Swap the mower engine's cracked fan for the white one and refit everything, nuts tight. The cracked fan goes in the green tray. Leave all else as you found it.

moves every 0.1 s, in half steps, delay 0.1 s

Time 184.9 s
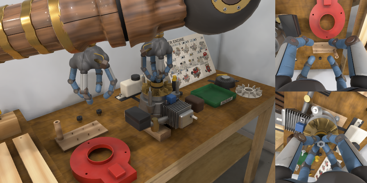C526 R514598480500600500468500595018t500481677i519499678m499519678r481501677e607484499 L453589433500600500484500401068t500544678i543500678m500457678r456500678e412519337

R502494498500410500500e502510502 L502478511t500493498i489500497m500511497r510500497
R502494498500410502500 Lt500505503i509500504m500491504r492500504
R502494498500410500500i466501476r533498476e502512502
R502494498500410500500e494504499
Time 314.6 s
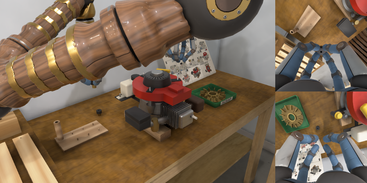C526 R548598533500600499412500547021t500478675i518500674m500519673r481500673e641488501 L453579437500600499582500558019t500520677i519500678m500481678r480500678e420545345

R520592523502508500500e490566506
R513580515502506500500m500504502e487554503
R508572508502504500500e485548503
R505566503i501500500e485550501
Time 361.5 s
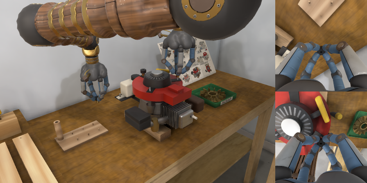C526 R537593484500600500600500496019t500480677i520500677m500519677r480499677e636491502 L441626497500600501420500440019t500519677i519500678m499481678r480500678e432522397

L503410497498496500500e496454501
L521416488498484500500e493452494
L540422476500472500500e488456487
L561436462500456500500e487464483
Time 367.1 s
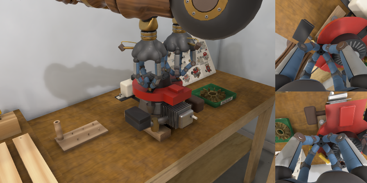C526 R537595484500600500406500534019t500480677i520500677m500519677r480499677e636495502 L505595459500600500457500590019t500519677i519501678m500481677r481500678e429492394

R502500498500590500500 L502500498500588500500
R502500498500582500500e498504500 L500500498500582500500e500502502
R502500498500550500500 L500500498500550500500
L502500498500518500500
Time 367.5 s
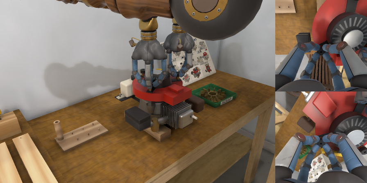C526 R537595484500600500443500582019t500480677i520499677m500519677r480499677e636495502 L505595459500600500518500598019t500519677i519501678m500481677r481500678e430492394

R502500498500502500500
hold
Rt499517490i476503486m499472481r524497485 Lt499483490i473501483m501526484r527499483
R502498498500498500500t500506497i491501496m500490495r509499496 L500500498500498500500t500494497i490500495m500509495r510500495
R502496498500492500500t500499500i501500500m500501500r499500500 L500496498500490500500t500501500i501500500m500499500r499500500
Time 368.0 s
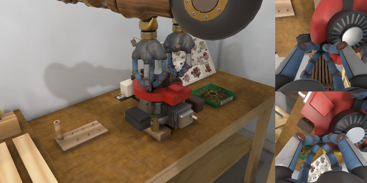C526 R537595484500600500446500584020t500480677i520499677m500519677r480499677e636495502 L505595459500600500522500598019t500519677i519501678m500481677r481500678e430492394

R502488498500460500500t500499500r499500500 L500490498500460500500t500501500m500499500r499500500
R502480498500428500500t500499499i501500499m500501499r498500499e500490500 L502482498500428500500t500501499i501500499m500499499r499500499e502494500
R500484498500414500500t500498499i500500499m500501499e498488500 L502484498500414500500t500502499i501500499m500499499r499500499e503490503
R501492496500412500500e496498499 L503492497500412500500t500503499i502500499m500498499r498500499e503496505
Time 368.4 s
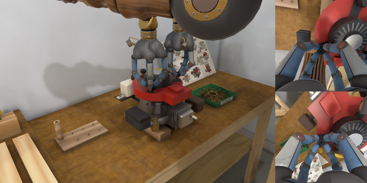C526 R538593484500600500424500565025t500478677i524500678m500522678r478499677e636494502 L505593459501600500492500600025t500522678i522501679m500478678r478500679e429491394

R501498496500412500500t500499501i502500500m500503501r498500501e496504501 L501498496500412500500t500502500e500502500
R500498498500412500500t500498502i503500501m500504501r497500502 L500500500500412500500t500502501i504499501m500497501r496500501
R500500498500412500500t500498502i503500501r496500502e494506501 L500500500500412500500t500502501m500497501
R500500498500412500500t500498501i503500501 L500500498500412500500t500502501r497500501
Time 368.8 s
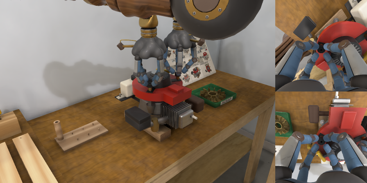C526 R538592484500600500400500502029t500476678i524500678m500524678r476499678e636493502 L505592459501600500431500572029t500525677i524501678m500476677r476500678e429490393

R500498498500412500500t500498500e496502499 L501498496500412500500t500502501m500498501e503500505
R500498498502412500500m500501500 L500498498500412500500i501500500
R500498498502412500500t500499500e498498500 L502498498500412500500
R500498498500414500500 L500500498500412500500e503502505
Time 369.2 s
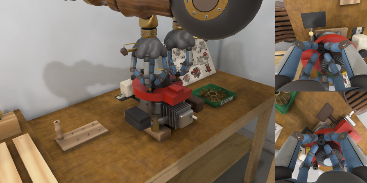C526 R537592484500600500421500438034t500473678i527500679m500526678r474499679e636493502 L505592459500600501401500512034t500527678i526500678m500473679r473500679e429490393

R500498498500414500500 L500498498500414502500
R500498498500412500500 L500498498500414500500e503500505
R503500497500412500500 L502500498500412500500
R500498498500412500500e498504502 L500498498500412500500e502506502
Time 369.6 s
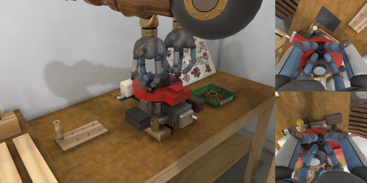C526 R537592484500600500477500403034t500473679i527500679m500527678r474499679e636493502 L505592458500600500415500448034t500527679i527500678m500473679r473500679e430490394

R500500498500412500500 L500498498500412500500
R500498498500412500500e496502501 L498498498500412500500e502504502
R500498498500412500500 L500500498500412500500
R500498498500414500500e498500500 L500500498500412500500e501504504
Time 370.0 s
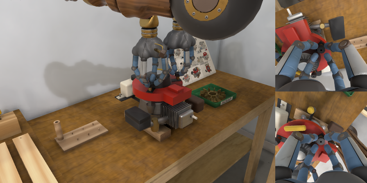C526 R537592484500600500544500410034t500473679i527500679m500527678r474499679e636493502 L505592459499600500467500406034t500527679i527500678m500473679r473500679e430490394

R501500496500414500500 L500498498500412500500
R500500498500412500500e498502500 L500498498500414500500e500500502
R500506498500412502500 L501506496500414500500
R502510498500418502500t500502500i498500500m500498500r502501500e498510502 L500512498500418500500t500498500i498500500m500503500r503500500e500512502
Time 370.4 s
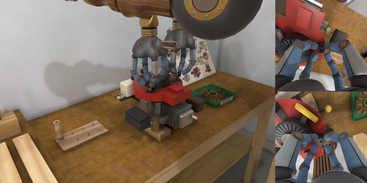C526 R537592484500600500590499457034t500473679i527500679m500527678r474499679e636493502 L505592459499600499534500406034t500527679i527500678m500473679r473500679e430490394

R502508498500452500500t500508500i492500500m500492500r508501500 L502510498502450500500t500492500i493500500m500508500r508500500e500510502
R500502498502492500500t500507500i494500500m500494500r506500500 L502502498502492500500t500495500i497500500m500503499r504500499e498504500
R500500498502538500500t500507497i489500495m500490495r511500495 L501498496500538500500t500493497i489500496m500511495r511500495e502502502
R500498498500572500500t500514491i478500486m500479487r522500486 L500498498500574500500t500485492i478500488m500522487r523500487
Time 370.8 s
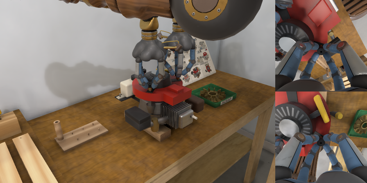C526 R537594484500600500600500493024t500478679i522500679m500522679r478500679e636494502 L505594459499600500566500425025t500522679i523500679m500478679r478500679e430491394

R502498498500586500500t500522485i467501477m499468478r534499477e498506502 L500498498500586500500t500481489i472500483m500528483r528500483e500502500
R502496498500588500500t500523485i466501476m498468477r534499476 L500498498500588500500t500480487i471501480m501530481r529499481
R500496498500588500500i467502477m498468478e498502502 L502498498500588500500t500478486i468501478m501532479r532499479e502500502
R502496498500588500500r533498477 L500496498500588500500t500477485i466501476m501533477r533499477
